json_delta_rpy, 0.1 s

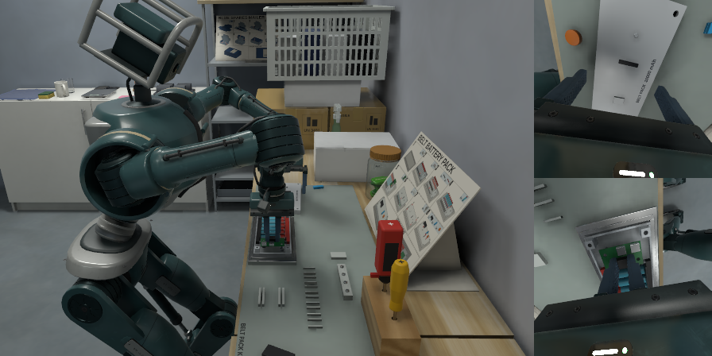R 328 3 58, 0 3 -100, -100 -1 0, 15. L 366 335 47, 0 0 -100, 100 -5 0, 110. Base. Camera 355 -1007 643, -4 92 -38, 100 3 -1

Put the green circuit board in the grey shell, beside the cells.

{"right": {"position": {"x": 0.0, "y": -0.3, "z": -2.8}, "grip": 0.09}}
